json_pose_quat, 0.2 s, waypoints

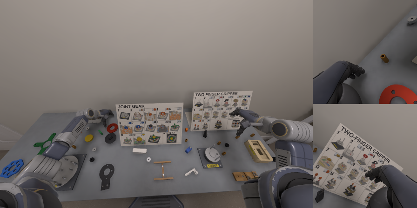R 407 -443 251, 17 -3 -98, 97 -18 18, 96, tips 15 -12 123, 21 106 124, 4 106 125, -13 107 122, -28 104 102. L 621 351 39, 0 0 -100, -98 21 0, 96, tips 15 11 123, 21 -104 125, 4 -106 125, -13 -106 122, -28 -104 102. Base. Head -3 46. Camera 114 -4 727, 69 -3 -72, -5 -100 0
{"right": {"position": [0.407, -0.443, 0.251], "rotation": [0.067, 0.765, 0.638, 0.057], "gripper": 0.096, "thumb": [0.015, -0.012, 0.123], "index": [0.021, 0.106, 0.124], "middle": [0.004, 0.106, 0.125], "ring": [-0.013, 0.107, 0.122], "little": [-0.028, 0.104, 0.102]}, "left": {"position": [0.621, 0.351, 0.039], "rotation": [0.001, 0.627, -0.779, 0.000], "gripper": 0.096, "thumb": [0.015, 0.011, 0.123], "index": [0.021, -0.104, 0.125], "middle": [0.004, -0.106, 0.125], "ring": [-0.013, -0.106, 0.122], "little": [-0.028, -0.104, 0.102]}, "base": [0.000, 0.000, 0.000], "head": [-0.049, 0.800]}

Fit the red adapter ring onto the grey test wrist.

{"left": {"position": [0.621, 0.351, 0.049], "thumb": [0.015, 0.010, 0.123], "ring": [-0.013, -0.105, 0.122]}}
